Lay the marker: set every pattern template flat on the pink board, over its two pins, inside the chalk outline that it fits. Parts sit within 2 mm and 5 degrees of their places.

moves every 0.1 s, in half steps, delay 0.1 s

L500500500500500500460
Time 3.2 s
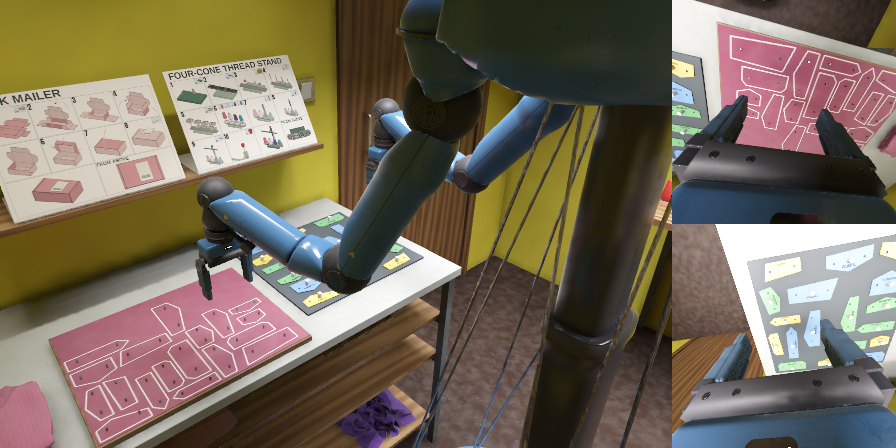C527 R533647595500600500424500435094e582613537 L434658483500600500424500435094e501622445

R512500510503500503500 L513512485500500500460
R532498525507500507500 L535530461500500500460
R546498534511500509500 L548540446500500500460
R551496537511500509500 L550542442500500500460
R557498534511500509500 L536532457500500500463
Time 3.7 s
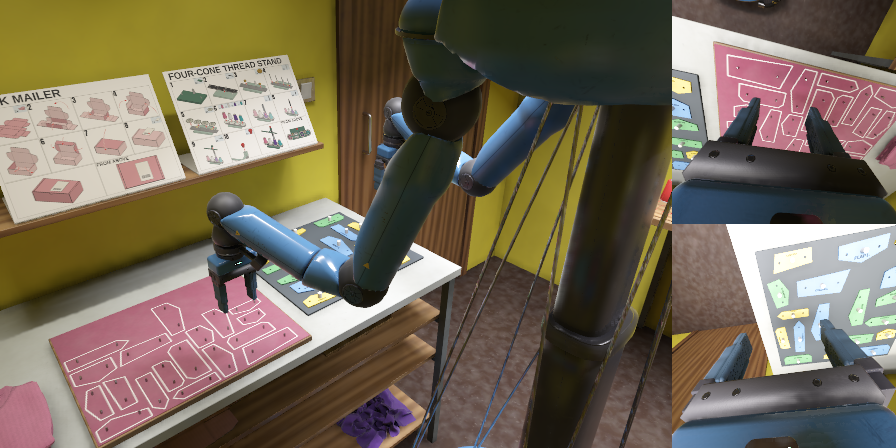C527 R540647601495600506424500435094e587615537 L442665474500600500424500435056e509626440

R560498534511500509500 L516514482
R561500533511500509500
R564500530511500509500
R573500524511500509500
R579498519511500509500
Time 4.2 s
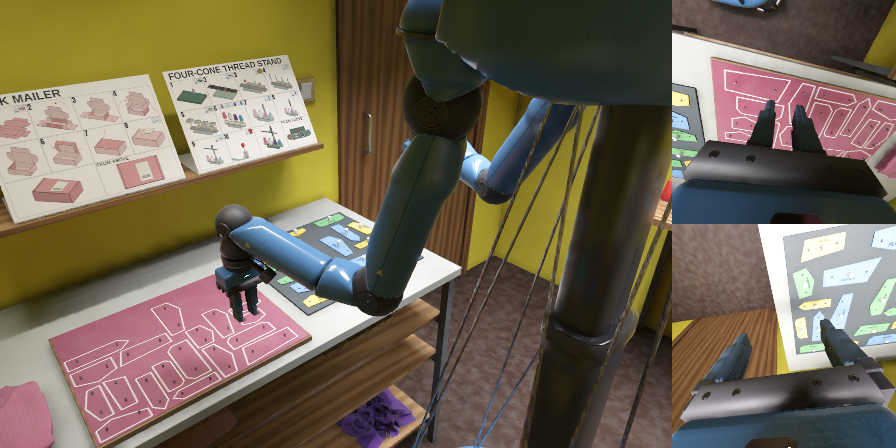C527 R557647610486598516424500435094e597620535 L445668470500600500424500435026e515628436

R585496511511500509500
R588498505511500509500
R589498498511500509500
R591498491511500509500
R592498484510500507500
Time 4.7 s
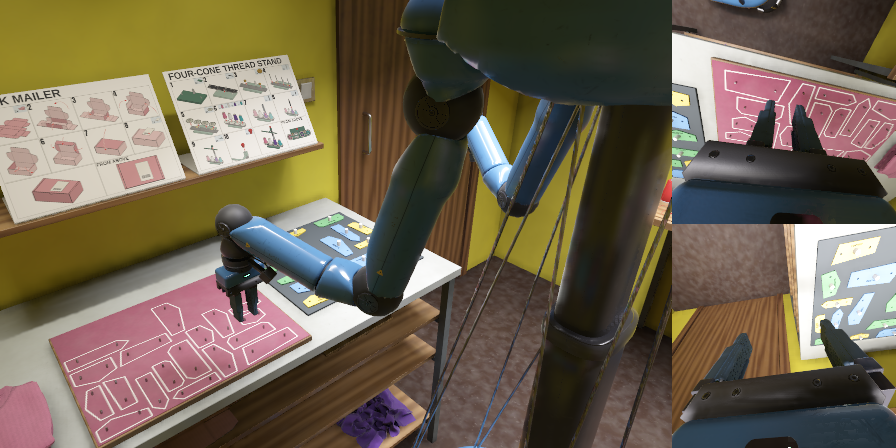C527 R582646612477594526425500434094e610625527 L445668470500600500424500435026e515628436

R594498477510502507500
R593498470511502509500
R591498463511500509500
R589498457511500509500
R586498454511500509500
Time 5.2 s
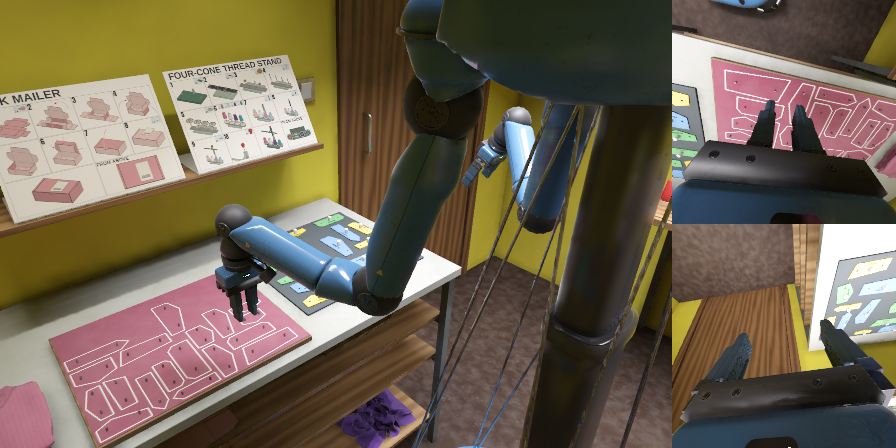C527 R607645603469588536424500435094e618629513 L445668470500600500424500435026e515628436

R580498451508500509500
R575498448508500509500
R553498460508500506500
R523500484
hold
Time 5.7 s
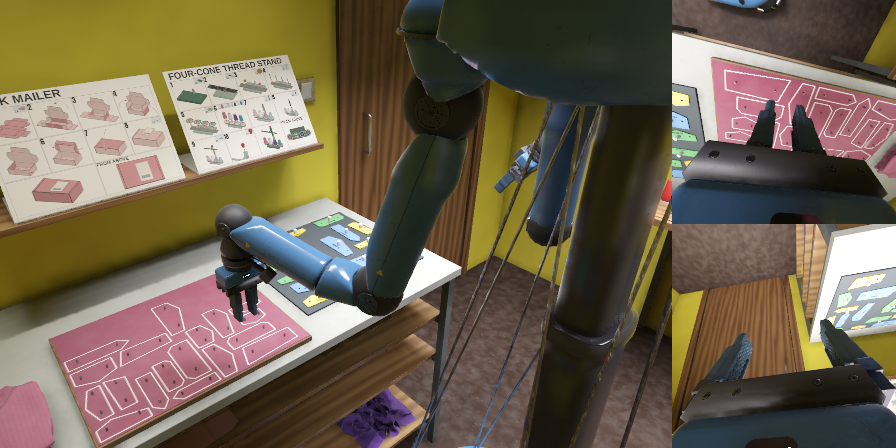C527 R626645592463582543424500435094e619631500 L445668470500600500424500435026e515628436

hold
hold
hold
R501498499 B501500499
B504498493
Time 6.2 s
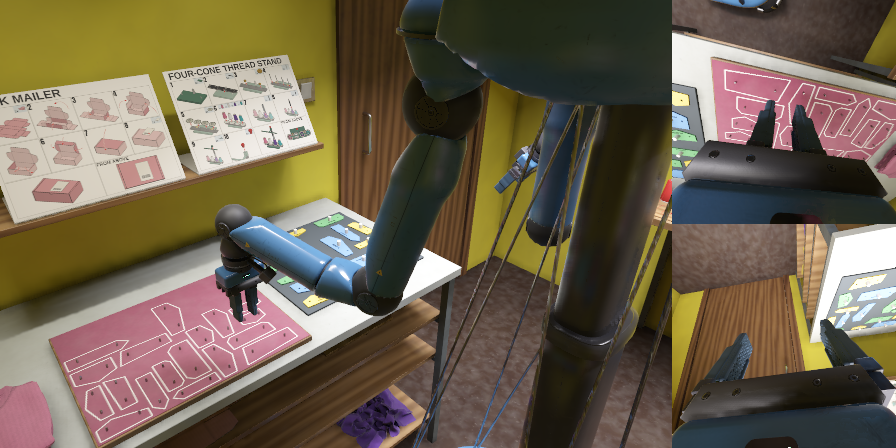C527 R626645592463582543424500435094e619631500 L445668470500600500424500435026e515628436

B510494483
B518489472
B525485462
B530482454
R500506508 B532480449
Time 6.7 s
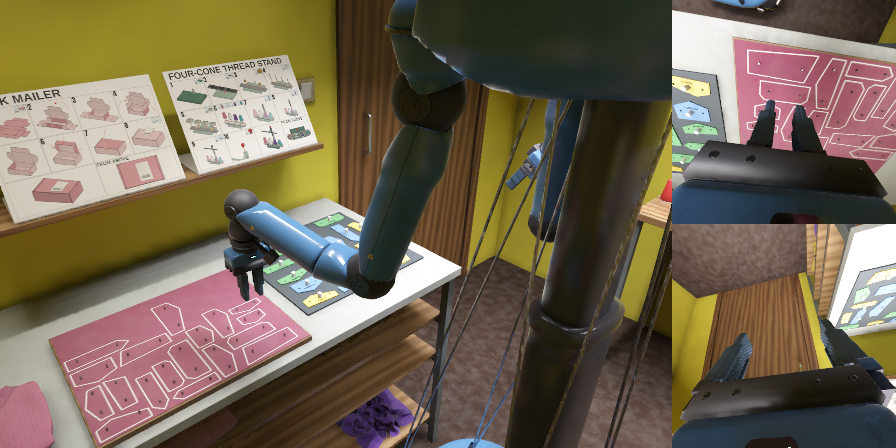C527 R638644597468582547418501443094e622631506 L447668494500600500418500443026e513628450

B534479445
B534479444
B533480446
B530481450
B527484456
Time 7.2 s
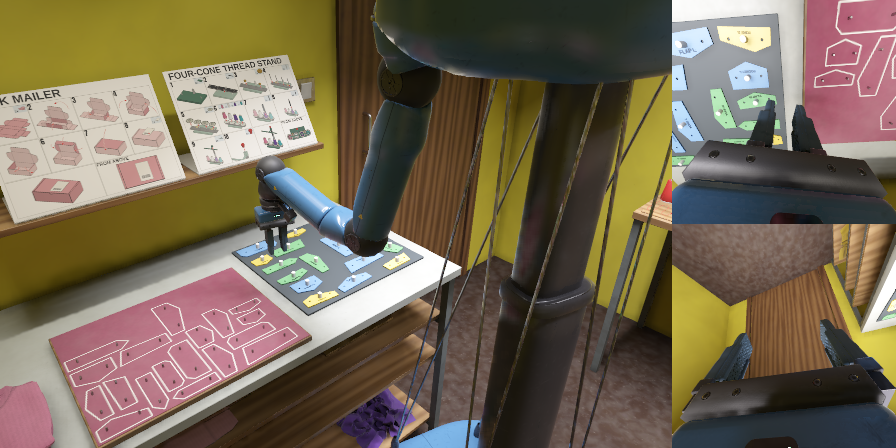C527 R666645606478582552408500461094e631631520 L457668545500600500408500461026e513628488

B522487464
B516491474
B509495485
hold
hold
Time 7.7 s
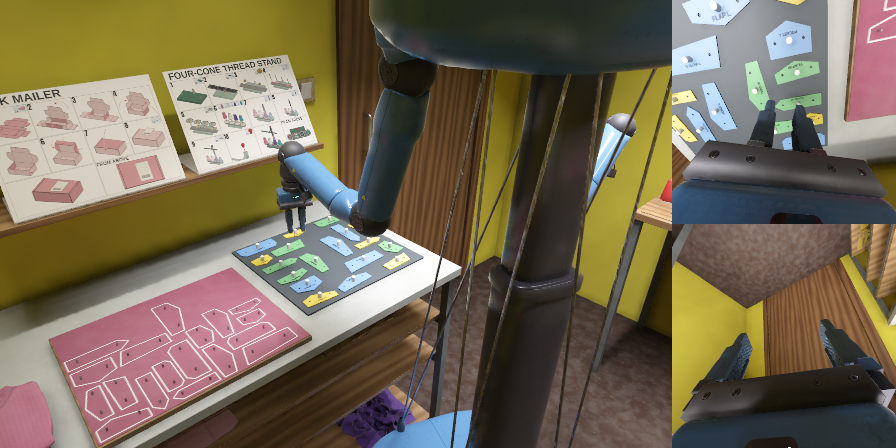C527 R681645609483583554404500470094e638631527 L467668570500600499404500471026e517628510

hold
hold
hold
hold
hold
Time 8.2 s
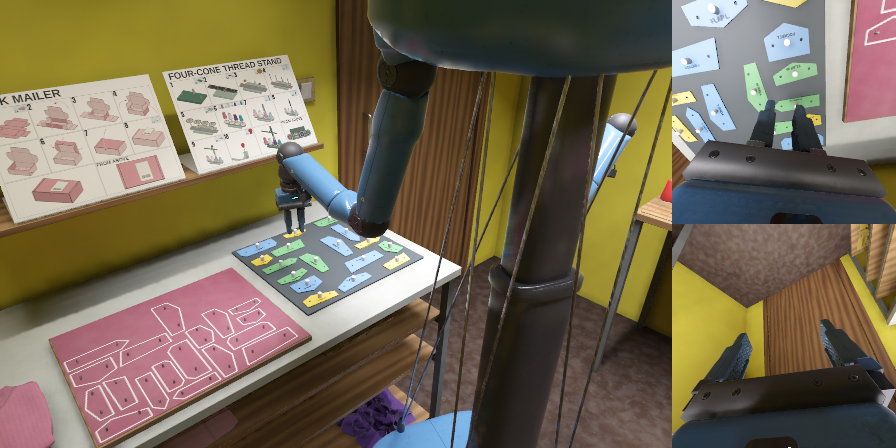C527 R681645607483582554404500470094e638631526 L467668568500600500404500471026e517628509

hold
hold
hold
R500506500e500506500 L500506500e500506500
R502522501e500522500 L500520500e500522500
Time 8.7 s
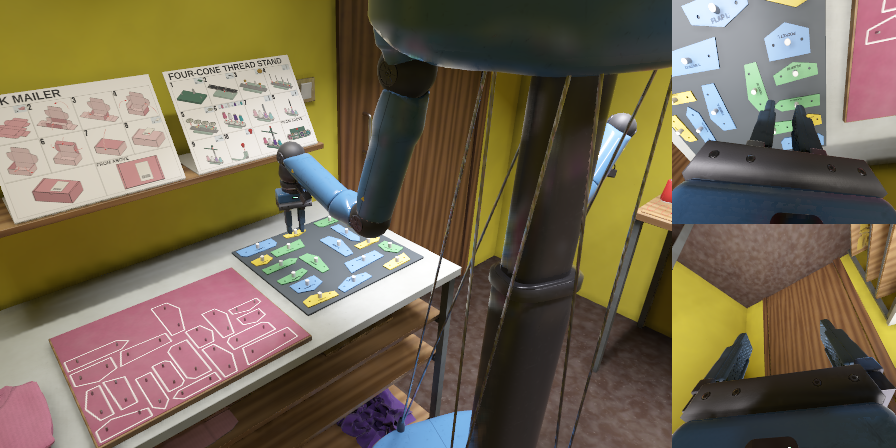C527 R681645607483582554404500470094e638631526 L467668568500600500404500471026e517628509

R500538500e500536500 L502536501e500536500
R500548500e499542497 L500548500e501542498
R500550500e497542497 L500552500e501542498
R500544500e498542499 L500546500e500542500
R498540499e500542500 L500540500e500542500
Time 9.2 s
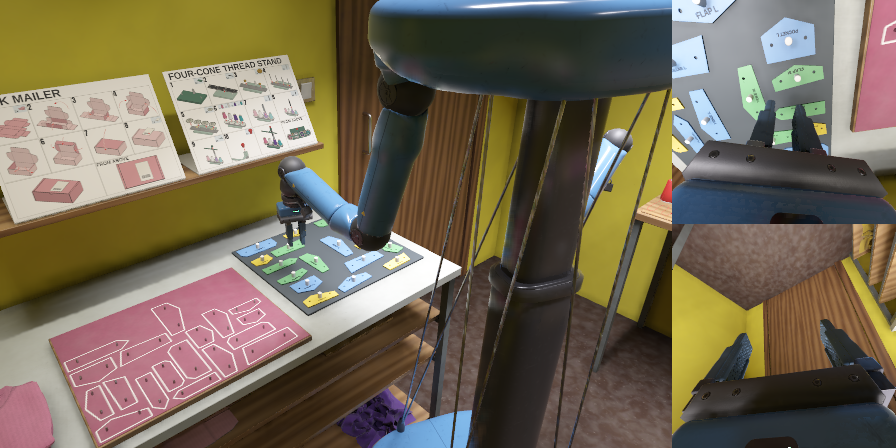C527 R681657608483582554404500470094e638640526 L467680568500600500404500471026e517637509

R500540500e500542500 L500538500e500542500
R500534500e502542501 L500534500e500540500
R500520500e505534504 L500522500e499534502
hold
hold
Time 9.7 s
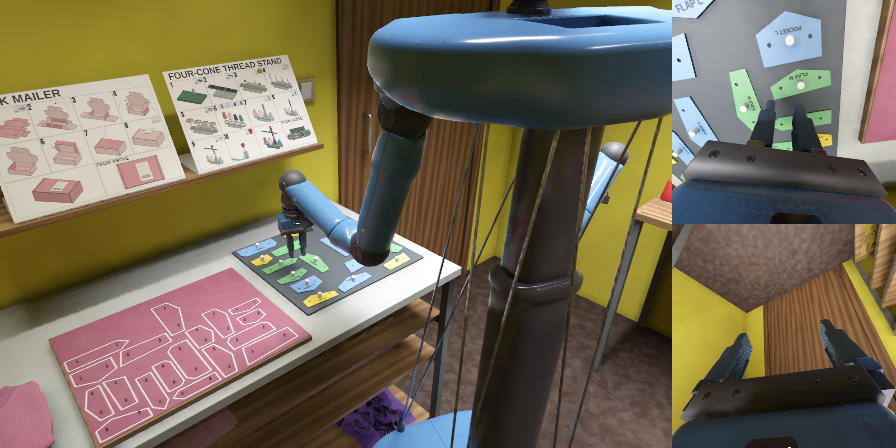C527 R681665608483582554404500470094e638651526 L467689569500600500404500471026e517648509

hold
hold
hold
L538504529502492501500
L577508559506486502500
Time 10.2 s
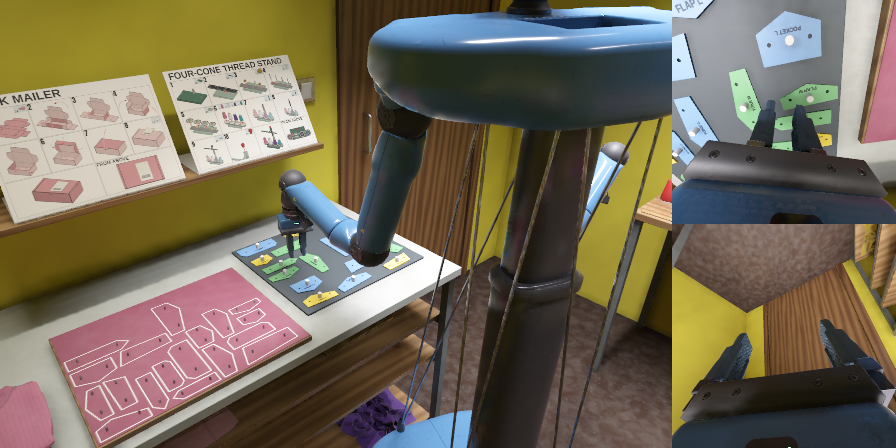C527 R681665608483582554404500470094e638651526 L467689569500600500405500469026e517648509

L593510567506484502500
L593510567506482502500
L591510568507482503500
L589508568507484503500
L589506568506484500500
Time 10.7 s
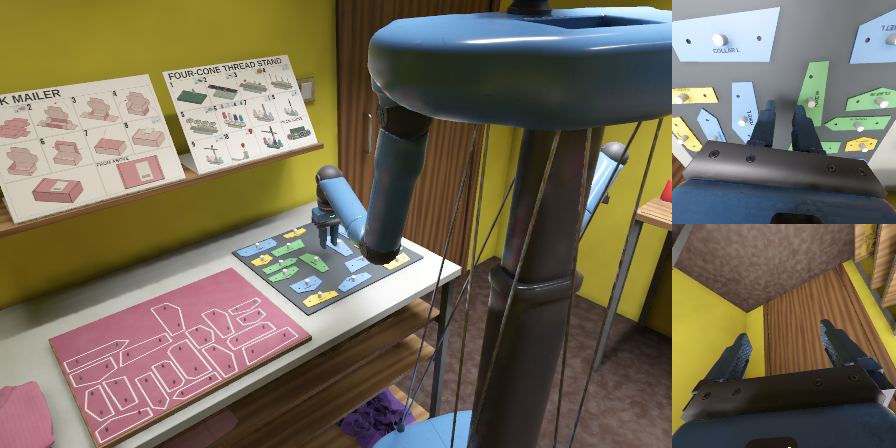C527 R681665608483582554404500470094e638651526 L492692588496600505411499455026e523649512

L591504568506482500500
L591502568507482503500
L589500568507484503500
L577510559506486502500
L563518546504488502500
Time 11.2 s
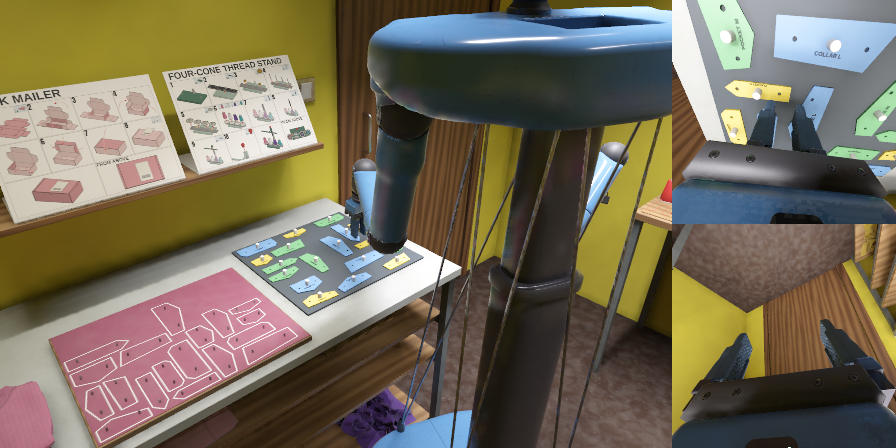C527 R681665608483582554404500470094e638651526 L517693606492599510419500441026e528646521

L537512526
hold
L500500500
hold
L498502499
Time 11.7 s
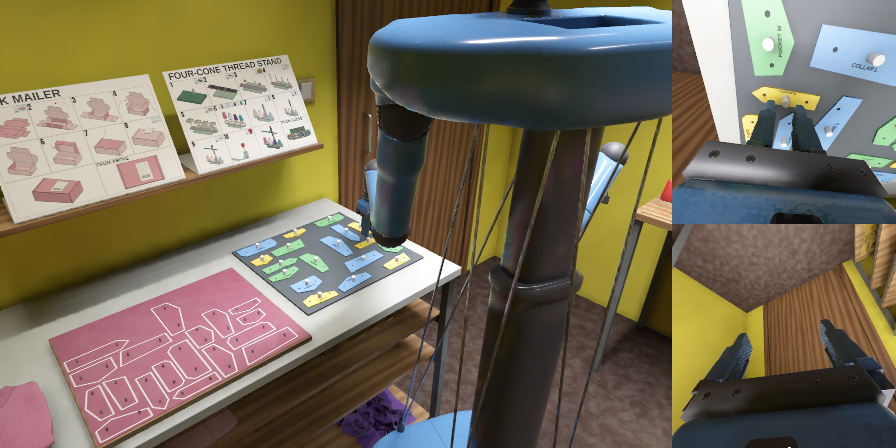C527 R681665608483582554404500470094e638651526 L523695611491599511422500438026e531645525

L498516499
L498530499
L498530499
L498520499
L498510499
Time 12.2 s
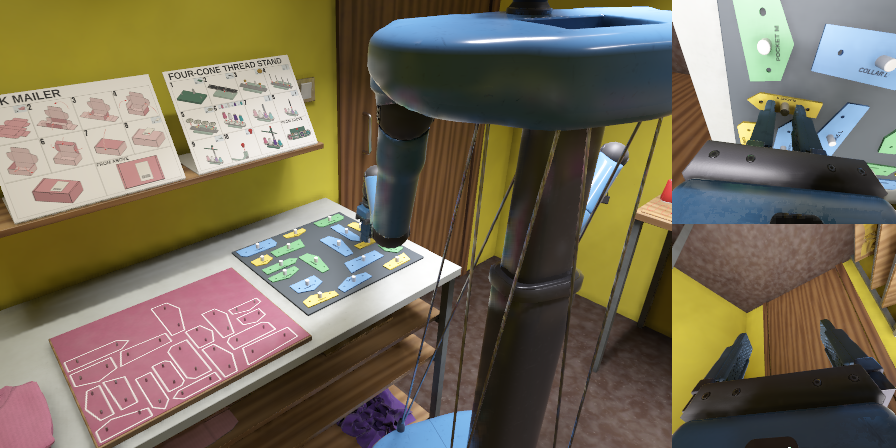C527 R681665608483582554404500470094e638651526 L523701611492599510421500438026e531645525

hold
hold
L502500501500498500474
hold
hold
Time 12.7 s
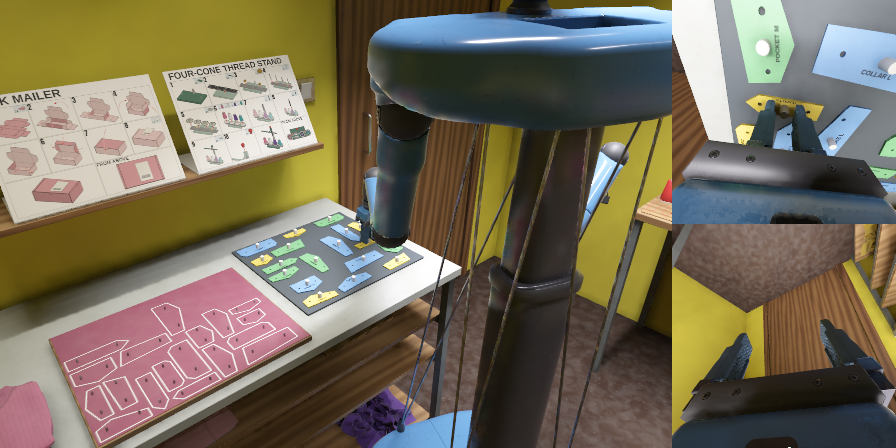C527 R681665608483582554404500470094e638651526 L523702611491599510422500437026e531645525

hold
hold
hold
hold
hold
L498466499
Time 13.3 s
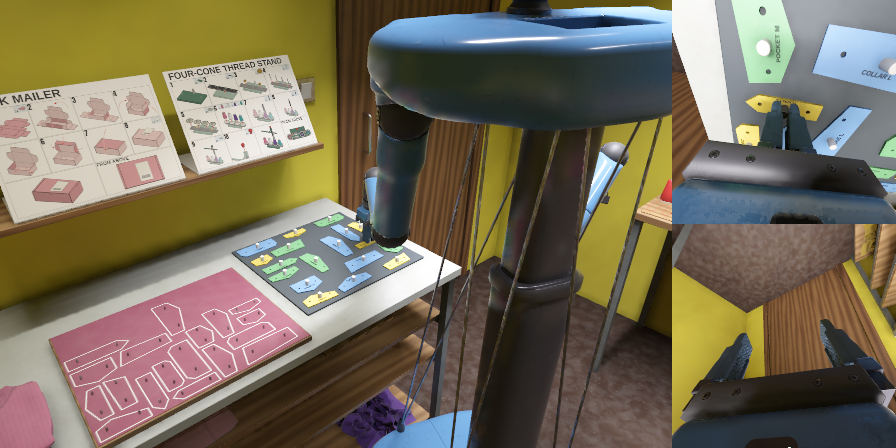C527 R681665608483582554404500470094e638651526 L523702611491599510422500437011e531645525

L495436491
L469446455500490500500
L441472412500476500500
L430488393500460500500
L427496389499444502500
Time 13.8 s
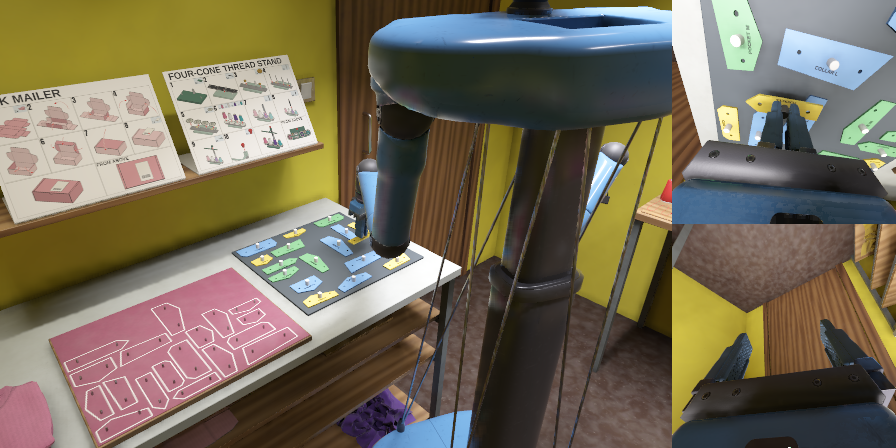C527 R681665608483582554405500470094e638651526 L514691599491599510430501428011e529648517

L427502391497438501500
L427502391498436499500
L428502392500436500500
L428502392499436502500
L427500389497436501500
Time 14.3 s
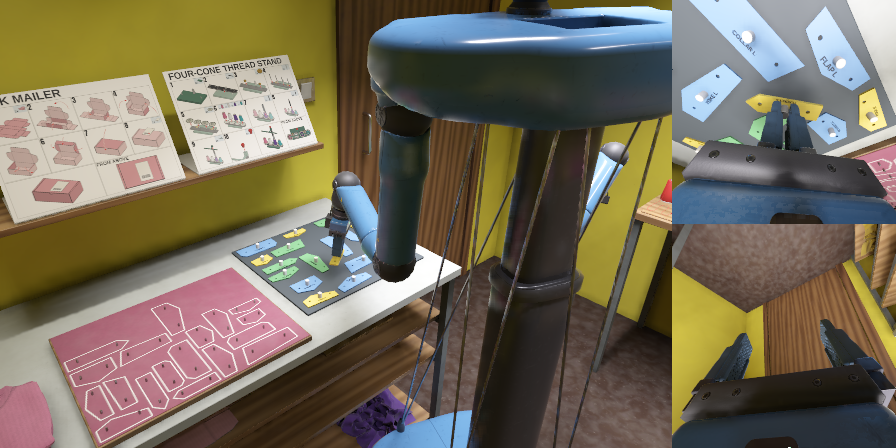C527 R681665608483582554404500470094e638651526 L495691569487599504481501402011e530651496

L427500389497436501500
L428502392497436501500
L430502393497436501500
L431502391499436502500
L429500390499436502500
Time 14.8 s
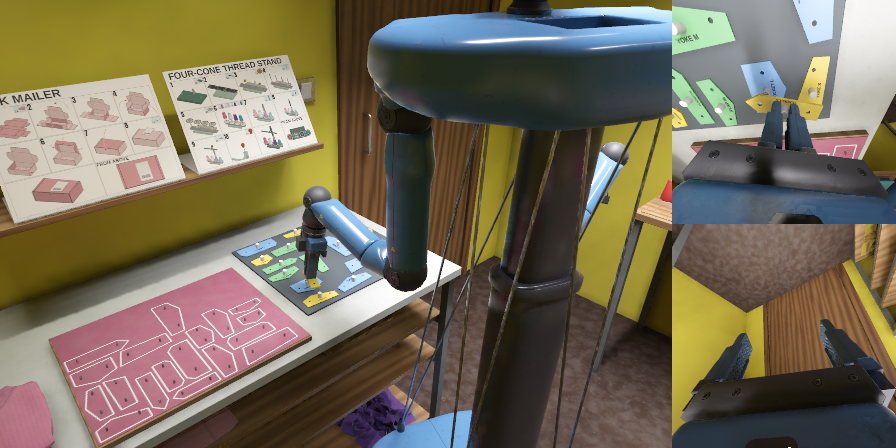C527 R681665608483582554404500470094e638651526 L475691540488599495540500408011e536651487

L429500390497436501500
L431502391498438499500
R500500500 L431502391498438499500
L428500392497436501500
L430500393497436501500
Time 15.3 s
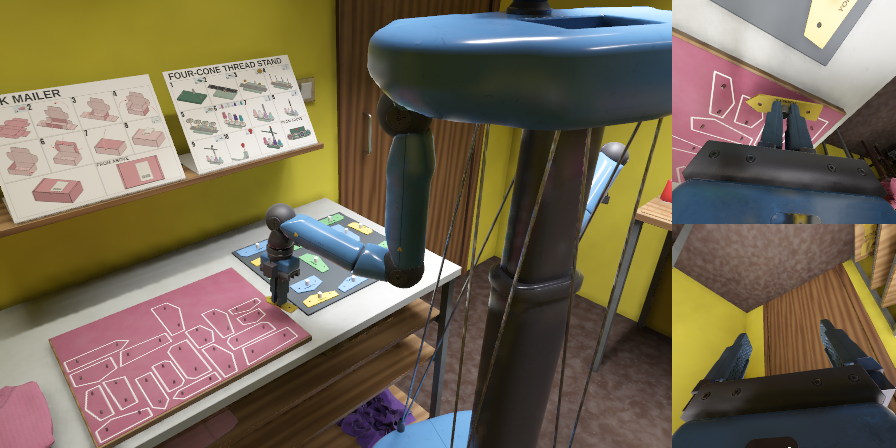C527 R681665608483582554404500470094e638651526 L456691510493599489585500447011e535651491

L430500393497436501500
L430500393497436501500
L430500393498436499500
L430500393500436500500
L430500393499438502500
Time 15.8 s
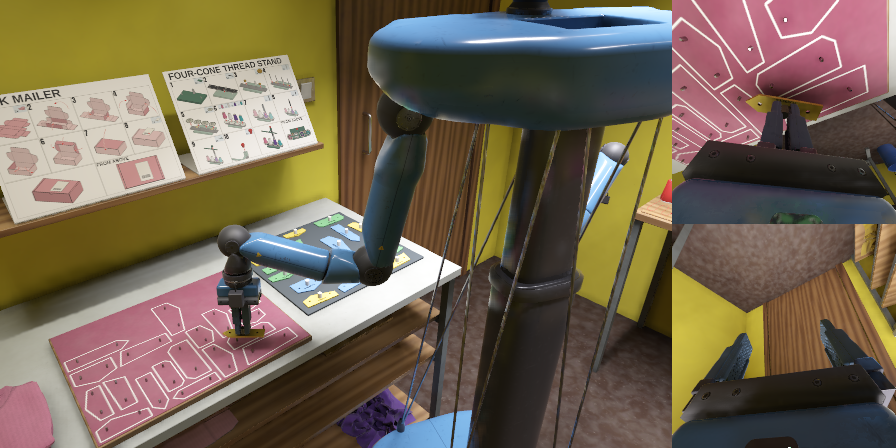C527 R681665608483582554404500470094e638651526 L437691481501599487600499504011e517650492

L430500393497438501500
L433502396497438501500
L439510407499444502500
L451516425500454500500
L471512455498474499500
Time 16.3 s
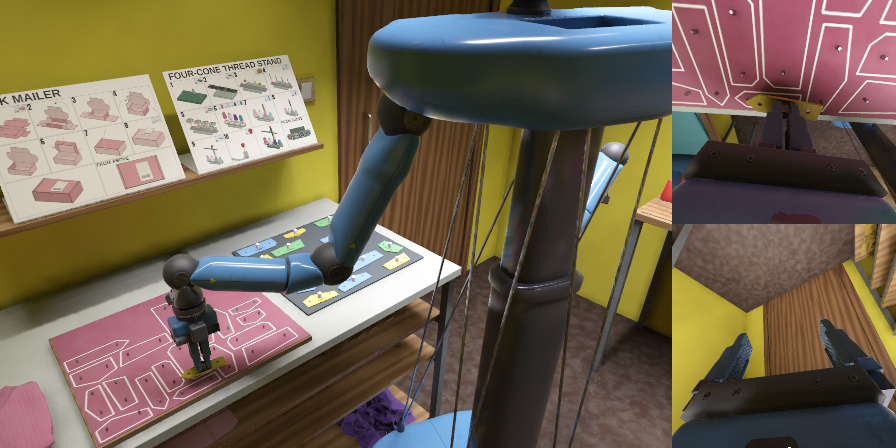C527 R681665608483582554405500470094e638651526 L420692454508599489583499556011e494642482

hold
L501500498499498502500
hold
L500502500
L501512498
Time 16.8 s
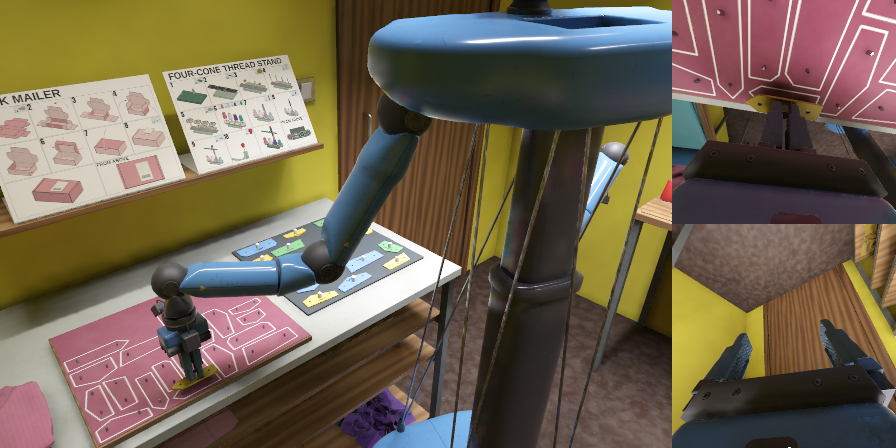C527 R681665608483582554404500470094e638651526 L418693450509599489578500562011e489639479

L502520496
L501524498
L500524500
L502514501
hold
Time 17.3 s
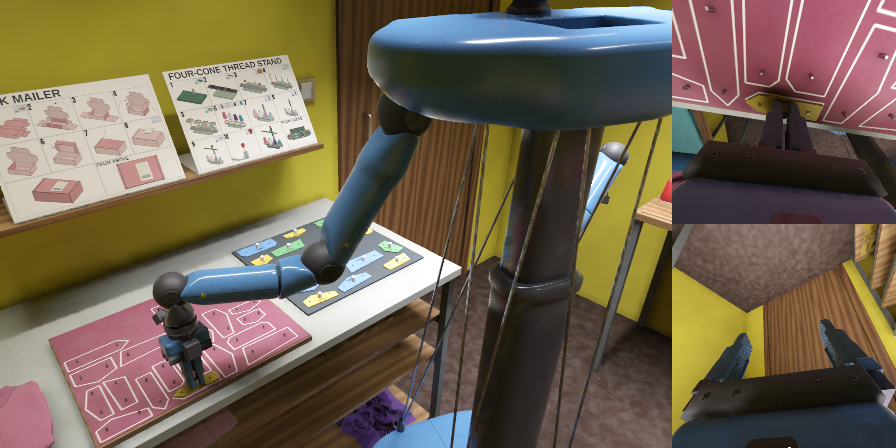C527 R681665608483582554404500470094e638651526 L418699450509599489578500562011e489640479

hold
hold
L500500500500500500515
hold
hold
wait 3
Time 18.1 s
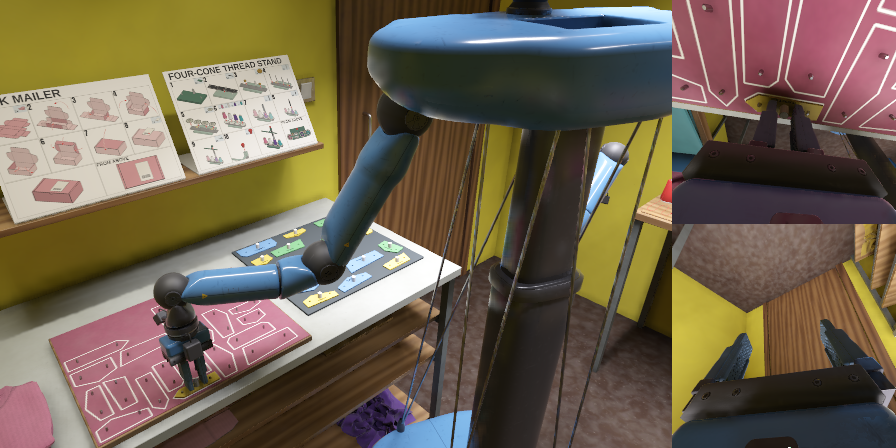C527 R681665608483582554404500470094e638651526 L418699450509599489578500562026e490640479

hold
hold
L500474500
L504452506
L524464547500504500500
L546486591500512500500
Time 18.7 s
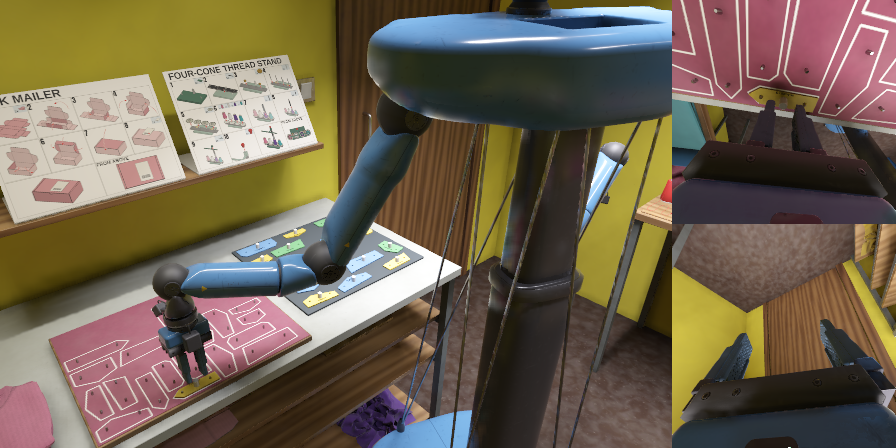C527 R681665608483582554404500470094e638651526 L419693452508599489578500562026e490640479

L557496611502522501500
L559500612502530501500
L559502612504534500500
L557502613504534500500
L557502613504534500500
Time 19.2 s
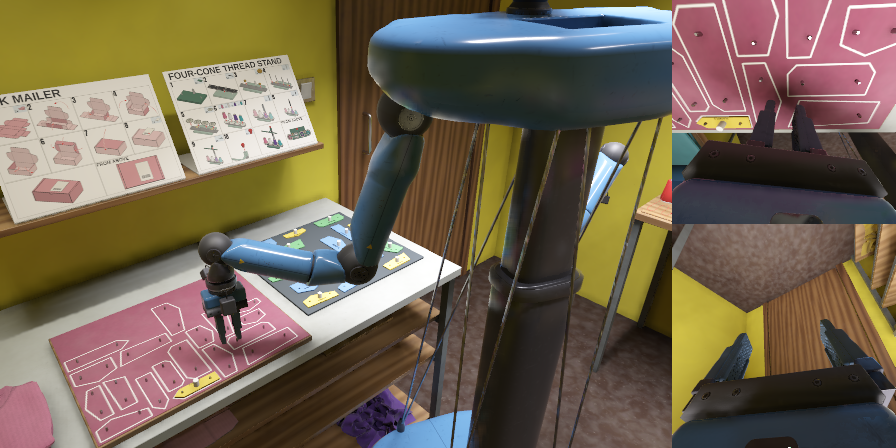C527 R681665608483582554404500470094e638651526 L434692482505599489591500541026e508648490

L557502613504536500500
L557502613504536500500
L557500613504534500500
L559500614504534500500
L559502614504534500500
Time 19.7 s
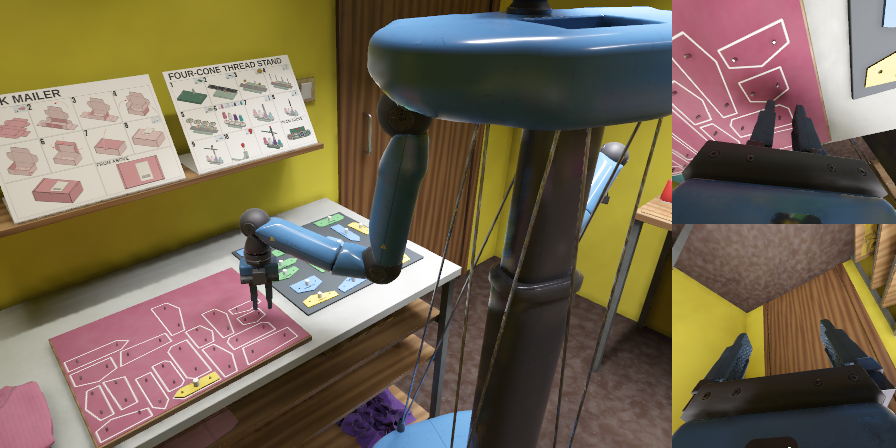C527 R681665608483582554404500470094e638651526 L449692512501600491600500510026e523651494

L559502614504534500500
L559500614504534500500
L559502614503534497500
L557502613503534497500
L559500614505534498500
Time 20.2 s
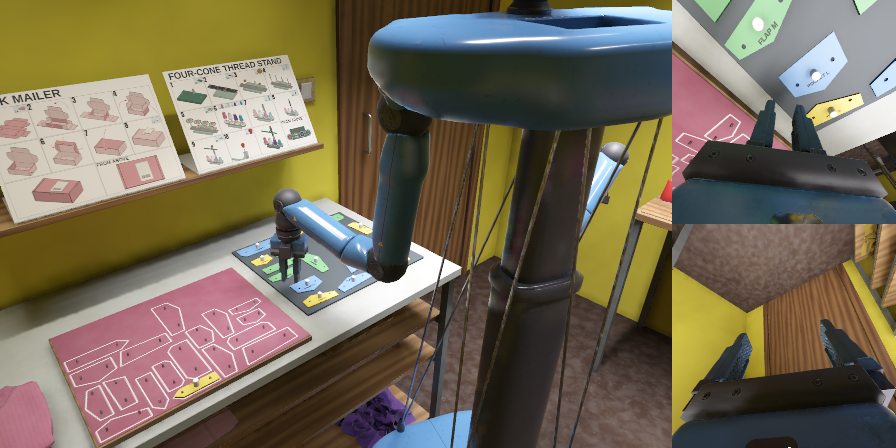C527 R681665608483582554404500470094e638651526 L465692543498600493597500477026e526651496

L559500614505536498500
L559502614503536497500
L558500615503534497500
L558500615505534498500
L558500615505534498500
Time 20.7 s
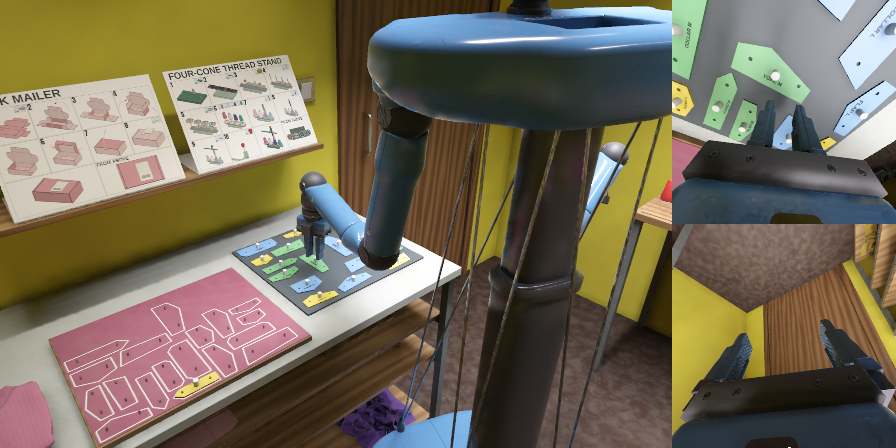C527 R681665608483582554404500470094e638651526 L481692574498600497585500447026e522649507

L560500614503534497500
L559502612503534497500
L553512600503530497500
L542520581503524497500
L526514548503514499500
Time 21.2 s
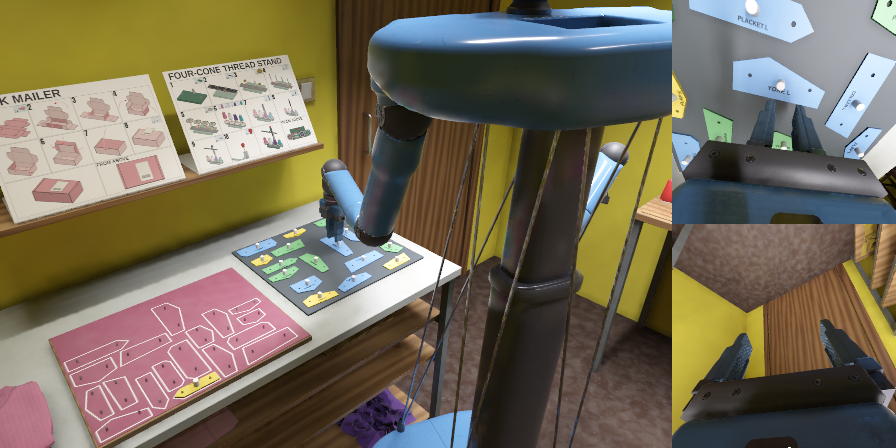C527 R681665608483582554404500470094e638651526 L496694603499600499566500425026e521644526

L508504516503506499500
hold
hold
L500516500
L502532501
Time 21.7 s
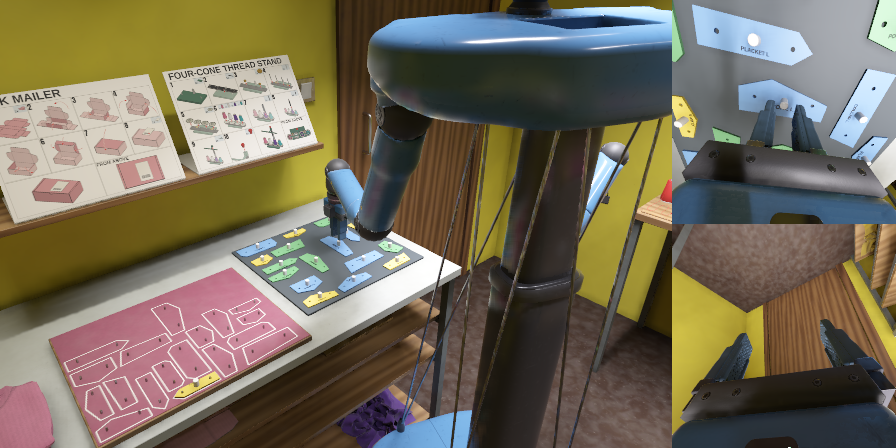C527 R681665608483582554404500470094e638651526 L498696607500600501562500422026e521642530

L502530501
L500520500
L500510500
hold
L500500500
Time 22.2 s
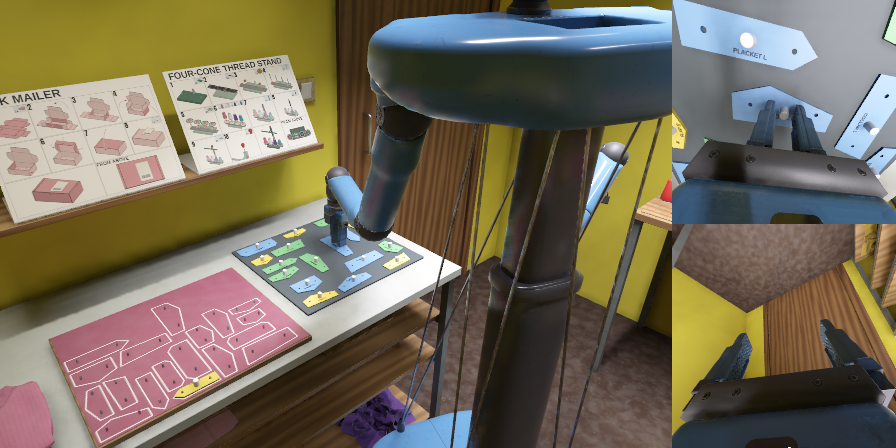C527 R681665608483582554404500470094e638651526 L498702607500600500562500422026e521642530

L500500500500500500474
hold
hold
hold
hold
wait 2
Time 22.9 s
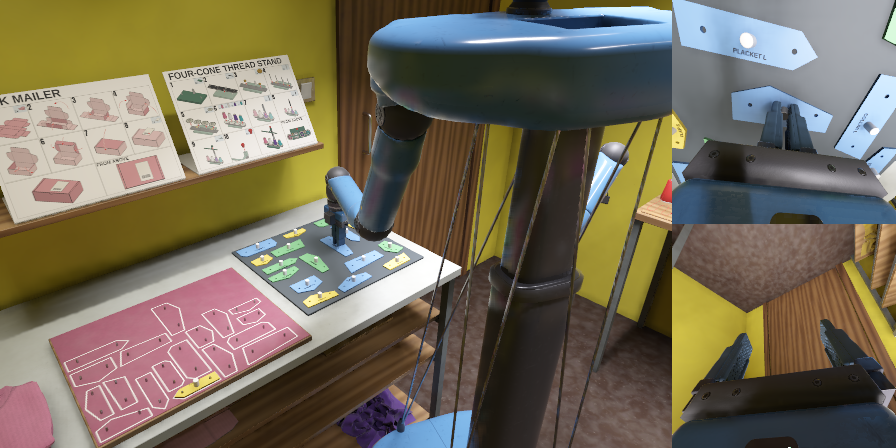C527 R681665608483582554404500470094e638651526 L498702607500600500562500422011e521642530

hold
L500466500
L492438494
L458446465
L424470433
L408488420
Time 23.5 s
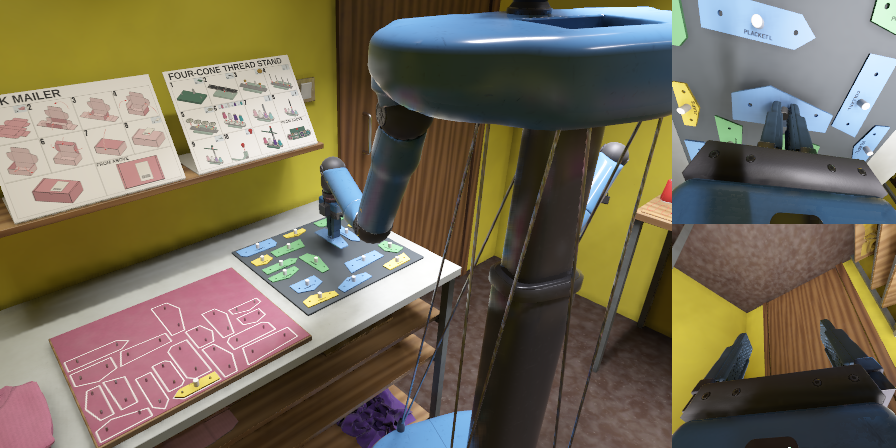C527 R681665608483582554404500470094e638651526 L492692602500600501562501422011e520643528

L404498418
L403500420
L405500421
L406500419
L406500419
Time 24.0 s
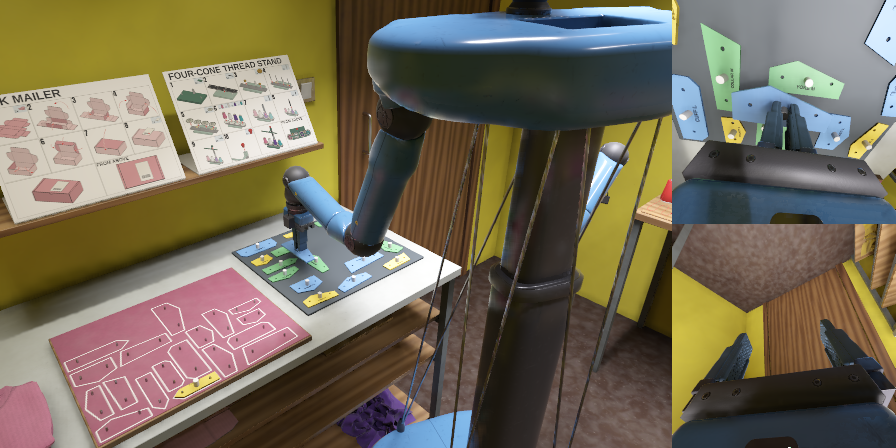C527 R681665608483582554404500470094e638651526 L466691579501600501562500422011e514646517

L403500420
L403500420
L403500420
L405500421
L405498421
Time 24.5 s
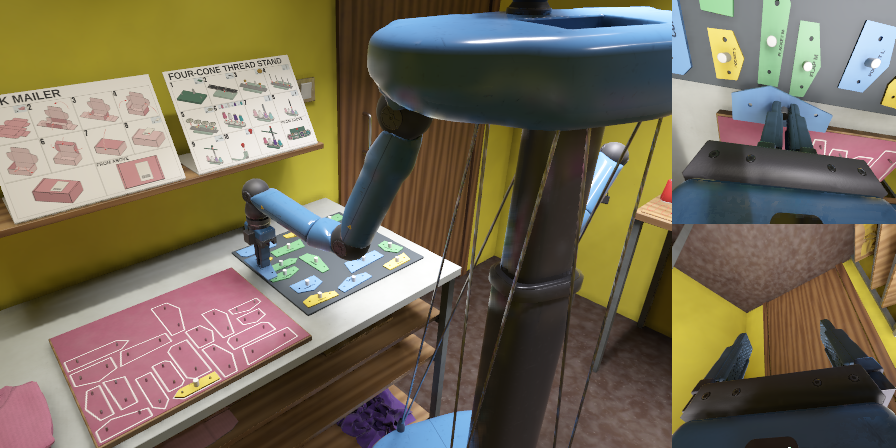C527 R681665608483582554404500470094e638651526 L440691557501600501562500422011e505645512

L407498422
L405498421
L403500420
L405500421
L405498421
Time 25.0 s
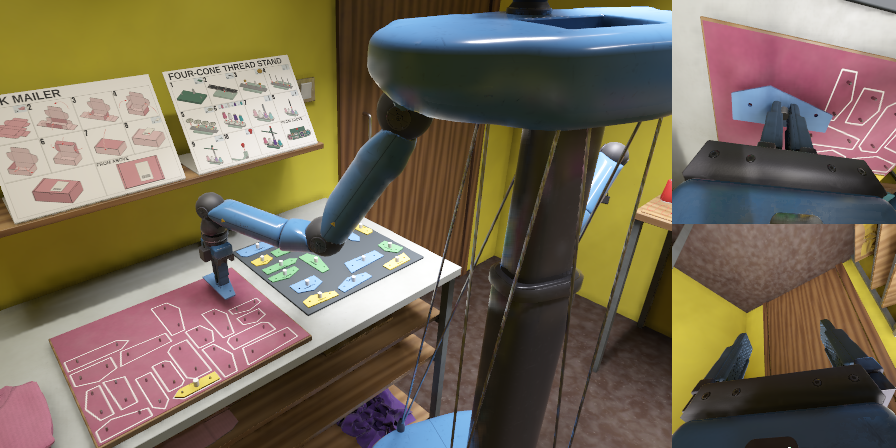C527 R681665608483582554404500470094e638651526 L413691535501600501562500422011e490639508

L405498421
L406500424
L418508433
L434516446
L461512468
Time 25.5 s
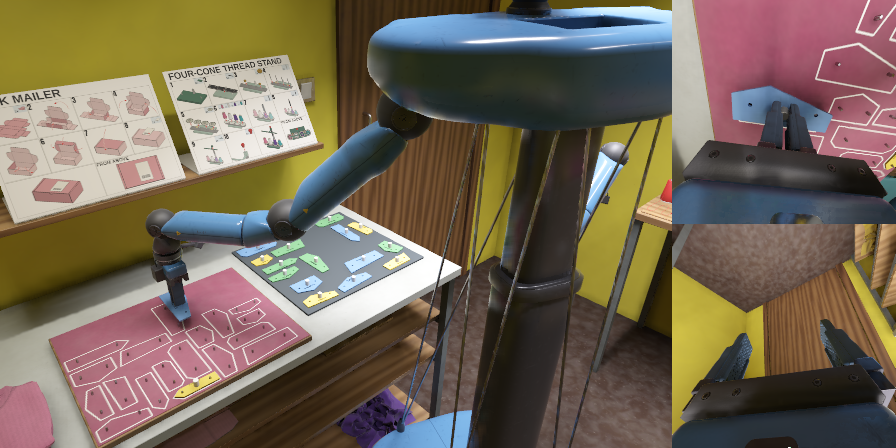C527 R681665608483582554405500470094e638651526 L389693514501600501562500422011e469625502

hold
hold
hold
hold
hold
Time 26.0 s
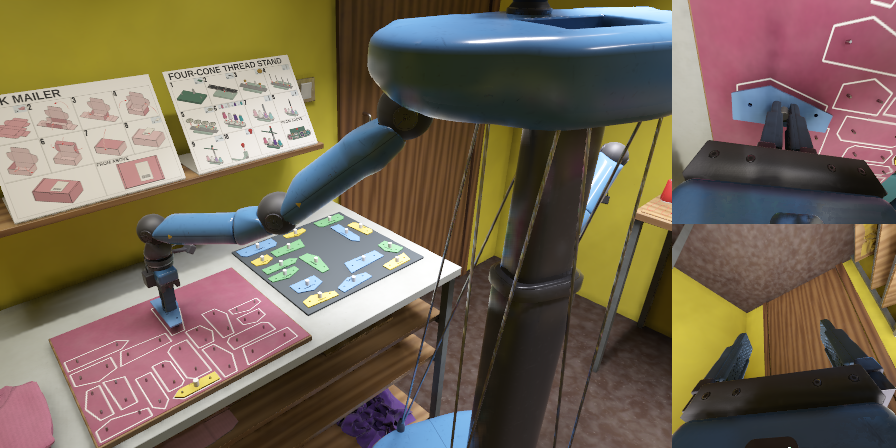C527 R681665608483582554404500470094e638651526 L386693512500600500562500422011e464620501

hold
L499500502
hold
hold
hold
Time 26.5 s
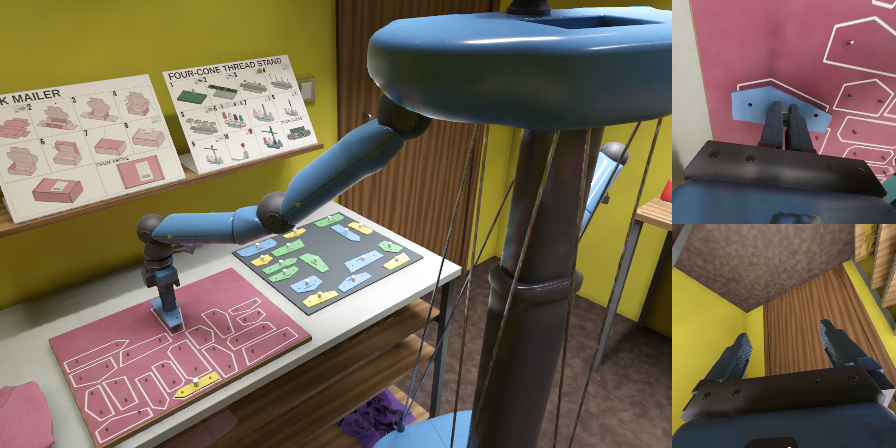C527 R681665608483582554404500470094e638651526 L386694512500600500562500422011e464620501

L502510501
L502522501
L500526500
L500522500
L500514500
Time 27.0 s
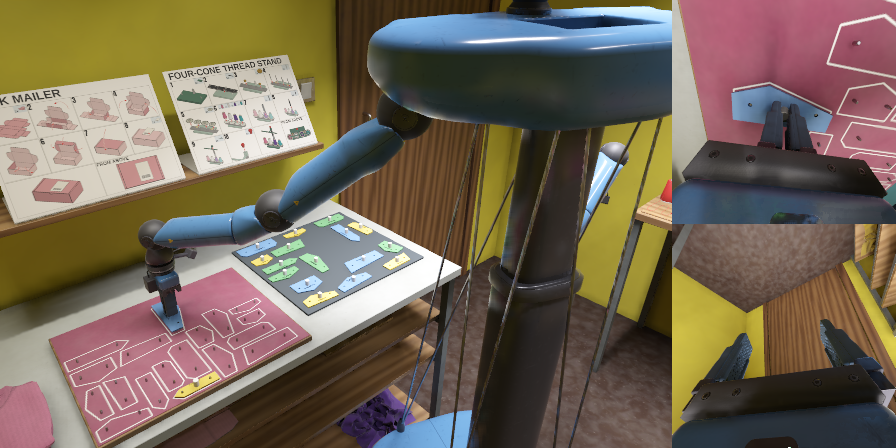C527 R681665608483582554404500470094e638651526 L386698512500600500562500422011e463619501

hold
hold
hold
L500500500500498500515
hold
L502500501500500500500
